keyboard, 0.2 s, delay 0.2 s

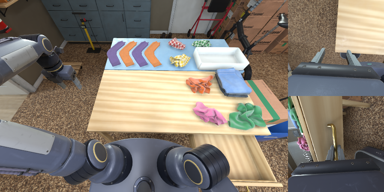R 506 820 -103, 3 50 87, -1 87 -50, 10. L -365 456 352, 0 100 0, 100 0 -4, 72. Base. Camera 1528, 0 84 54, 100 0 0

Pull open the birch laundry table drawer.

R> s5 x9
